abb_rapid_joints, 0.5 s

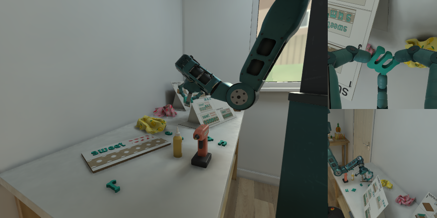R joints -49 15 111 -61 -109 -71, 471 225 173, 62 12 -77, -24 97 -4, 45, tips 0 -30 137, 27 16 138, -27 16 138. Torso joints 711. Base. Camera -371 371 287, 98 -2 -19, -2 -100 -3
MoveAbsJ [-49.1,14.5,111.3,-60.7,-108.7,-71.0], vmax, fine, tool0;
g_MoveTo 44.7;
Set_thumb [0.0,-29.7,137.2];
Set_index [27.0,15.6,137.7];
Set_middle [-27.0,15.6,137.9];
Set_torso [710.8];
Set_base [0.0,0.0,0.0];

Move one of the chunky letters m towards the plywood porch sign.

MoveAbsJ [-49.2,14.5,111.3,-60.8,-108.8,-71.0], vmax, fine, tool0;
g_MoveTo 29.8;
Set_thumb [0.0,-28.8,136.9];
Set_index [21.0,13.6,135.7];
Set_middle [-21.6,13.1,135.6];
Set_base [-81.4,-2.4,3.8];
